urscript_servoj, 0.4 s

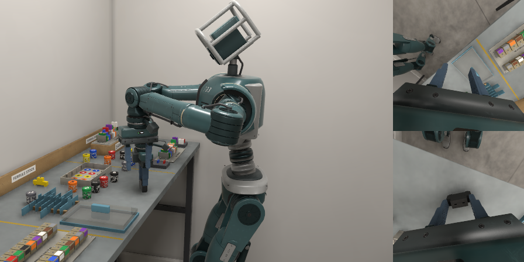R joints 88 0 -108 95 -93 73 74, 353 74 921, 0 0 -100, -37 93 0, 50. L joints 127 87 -117 125 -82 98 -26, 327 370 1080, -1 0 -100, 90 43 -1, 50. Torso joints 459. Base. Camera 148 1502 1457, 1 -97 -23, -100 -2 4
servoj([1.5438, 0.0056, -1.8776, 1.6562, -1.6231, 1.2711, 1.2858]) # right
rq_move(140) # right
servoj([2.2140, 1.5174, -2.0370, 2.1822, -1.4377, 1.7077, -0.4603]) # left
rq_move(140) # left
set_torso([0.459])
set_base([0.000, 0.000, 0.0000])

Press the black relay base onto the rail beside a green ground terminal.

servoj([1.5439, 0.0053, -1.8779, 1.6553, -1.6230, 1.2706, 1.2854]) # right
rq_move(204) # right
servoj([2.2134, 1.5177, -2.0376, 2.1824, -1.4389, 1.7063, -0.4606]) # left
